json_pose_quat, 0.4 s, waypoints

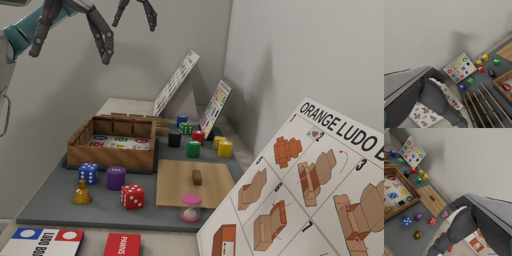R 419 -414 289, 0 0 -100, 100 0 0, 96, tips 15 -12 123, 21 106 124, 4 106 125. L 558 102 349, 0 0 -100, -100 0 0, 96, tips 15 12 123, 21 -106 124, 4 -106 125. Base. Camera 481 -1069 347, 24 93 -26, 97 -22 10
{"right": {"position": [0.419, -0.414, 0.289], "rotation": [0.001, 0.707, 0.707, 0.000], "gripper": 0.096, "thumb": [0.015, -0.012, 0.123], "index": [0.021, 0.106, 0.124], "middle": [0.004, 0.106, 0.125]}, "left": {"position": [0.558, 0.102, 0.349], "rotation": [0.000, 0.707, -0.707, 0.000], "gripper": 0.096, "thumb": [0.015, 0.012, 0.123], "index": [0.021, -0.106, 0.124], "middle": [0.004, -0.106, 0.125]}, "base": [0.000, 0.000, 0.000]}

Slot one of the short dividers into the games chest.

{"right": {"rotation": [0.000, 0.707, 0.707, 0.000]}, "left": {"position": [0.558, 0.101, 0.349]}, "base": [0.057, -0.071, -0.126]}
